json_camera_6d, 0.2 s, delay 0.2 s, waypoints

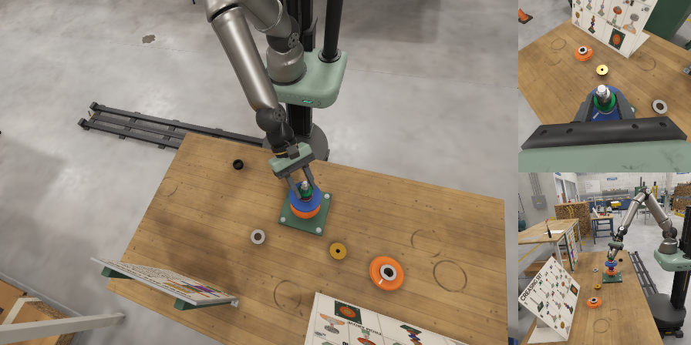R 128 48 704, 44 83 33, -87 49 -7, 39. Base. Camera 1632, -16 -43 -89
{"arm": {"position": [0.128, 0.048, 0.704], "rotation": [0.225, 0.257, -0.940, -0.869, 0.488, -0.075], "gripper": 0.039}, "base": [0.000, 0.000, 0.000]}

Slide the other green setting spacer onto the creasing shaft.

{"arm": {"position": [0.129, 0.050, 0.709], "rotation": [0.225, 0.258, -0.940, -0.870, 0.488, -0.075], "gripper": 0.056}, "base": [0.000, -0.001, 0.000]}
